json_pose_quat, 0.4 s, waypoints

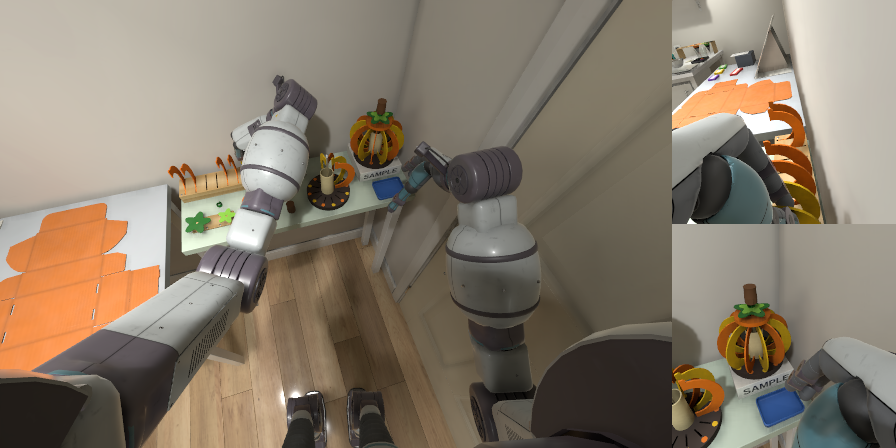R 537 -196 211, 12 46 -88, 88 -46 -12, 119, tips 21 -14 152, 30 130 154, 6 130 155. L 763 218 128, 29 23 -93, 43 -90 -8, 0, tips 22 -49 154, 24 -70 156, 8 -55 92. Base. Camera 116 -4 757, 51 -3 -86, -6 -100 0
{"right": {"position": [0.537, -0.196, 0.211], "rotation": [0.173, -0.837, -0.488, -0.175], "gripper": 0.119, "thumb": [0.021, -0.014, 0.152], "index": [0.030, 0.130, 0.154], "middle": [0.006, 0.130, 0.155]}, "left": {"position": [0.763, 0.218, 0.128], "rotation": [0.080, -0.959, -0.212, -0.169], "gripper": 0.000, "thumb": [0.022, -0.049, 0.154], "index": [0.024, -0.070, 0.156], "middle": [0.008, -0.055, 0.092]}, "base": [0.000, 0.000, 0.000]}

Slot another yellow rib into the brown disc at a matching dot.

{"left": {"position": [0.763, 0.218, 0.153], "gripper": 0.001, "thumb": [0.023, -0.067, 0.146], "index": [0.028, -0.050, 0.148], "middle": [0.009, -0.055, 0.088]}}
